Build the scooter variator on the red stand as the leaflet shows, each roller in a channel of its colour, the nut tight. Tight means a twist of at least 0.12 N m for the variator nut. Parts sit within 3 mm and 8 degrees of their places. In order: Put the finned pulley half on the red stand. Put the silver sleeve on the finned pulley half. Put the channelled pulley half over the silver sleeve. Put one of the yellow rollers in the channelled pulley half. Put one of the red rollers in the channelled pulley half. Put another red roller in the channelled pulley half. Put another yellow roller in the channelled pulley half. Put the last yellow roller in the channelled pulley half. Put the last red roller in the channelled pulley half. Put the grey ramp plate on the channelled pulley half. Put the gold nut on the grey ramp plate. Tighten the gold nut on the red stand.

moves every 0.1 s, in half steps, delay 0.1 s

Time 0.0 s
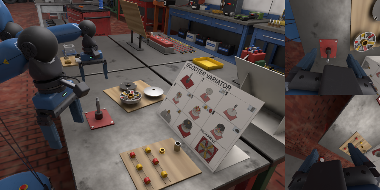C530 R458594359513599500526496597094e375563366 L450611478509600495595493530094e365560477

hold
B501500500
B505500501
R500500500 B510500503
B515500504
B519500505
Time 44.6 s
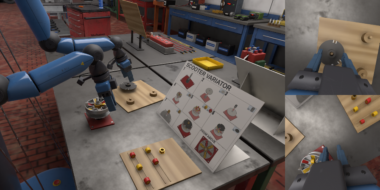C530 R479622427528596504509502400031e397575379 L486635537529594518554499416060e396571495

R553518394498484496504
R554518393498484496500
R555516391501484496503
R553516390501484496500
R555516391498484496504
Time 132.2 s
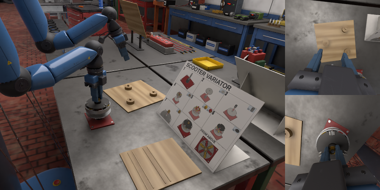C530 R455627458500600500440500420021e409573394 L483598524532594512533500406060e394572493

R503500500500598500500
R501500498498580499500
R501500498498558499500
R501500498500542500500
R501500498500532500500
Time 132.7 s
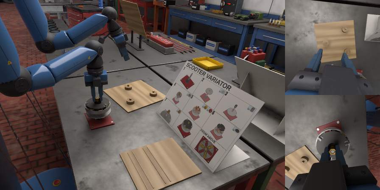C530 R455627458500600500403500476021e409574393 L483598524532594512533500406060e394572493

R501500498500524500500
R501500498500516500500
R501500498500508500500
hold
hold
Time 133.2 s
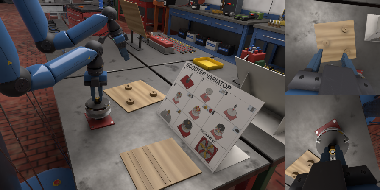C530 R455627458500600500401500489021e409574393 L483598524532594512533500406060e394572493

R501500498500500500516
hold
hold
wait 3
R500490500
R498472499
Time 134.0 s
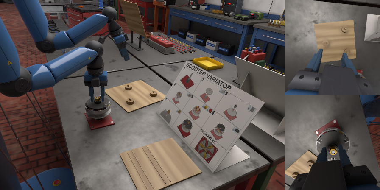C530 R455626458500600500401500489037e409574393 L483598524532594512533500406060e394572493

R503462490500496497500
R511464473500486493500
R515470456503478490504
R521476446502474487500
R523482440504472485507
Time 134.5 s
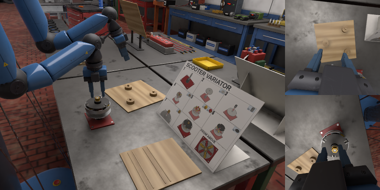C530 R458617451506600502403506477037e405574387 L483598524532594512533500406060e394572493

R523484440504470485500
R523482440504470485510
R522482441504470485500
R522484441502472484500
R522482441502472484500
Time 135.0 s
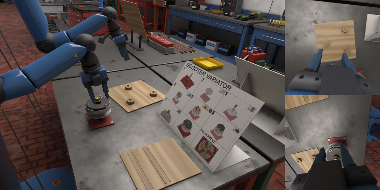C530 R465613434518598510415521451047e395575376 L483598524532594512533500406060e394572493

R519484449502474487504
R515488461503480490500
R510492477500488493500
R504498491
hold
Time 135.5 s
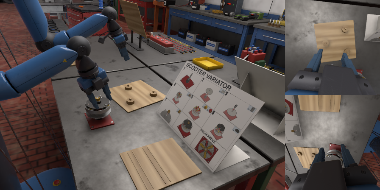C530 R469609423526595516428530437051e388574374 L483598524532594512533500406060e394572493

hold
hold
hold
hold
hold
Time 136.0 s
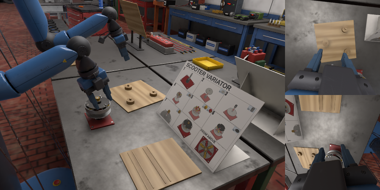C530 R469609423526595515428529437051e388574374 L483598524532594512533500406060e394572493

hold
hold
hold
hold
hold
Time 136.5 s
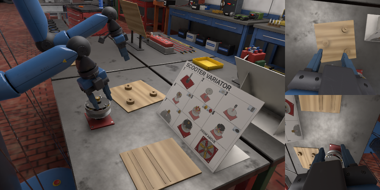C530 R469609423526595515428529437051e388574374 L483598524532594512533500406060e394572493

done
